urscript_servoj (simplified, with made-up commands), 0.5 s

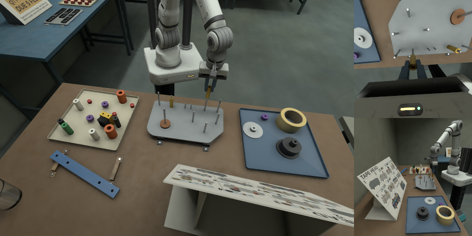R joints -14 9 121 0 50 36, 459 100 186, 0 0 -100, -37 -93 0, 17. Torso joints 584. Base. Camera 980 -186 721, -59 16 -79, 24 97 2
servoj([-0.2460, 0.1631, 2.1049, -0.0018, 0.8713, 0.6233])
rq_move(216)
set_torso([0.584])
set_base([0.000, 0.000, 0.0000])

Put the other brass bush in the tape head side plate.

servoj([-0.2451, 0.1743, 2.1128, 0.0016, 0.8505, 0.6215])
rq_move(254)
set_base([0.000, 0.000, -0.0001])
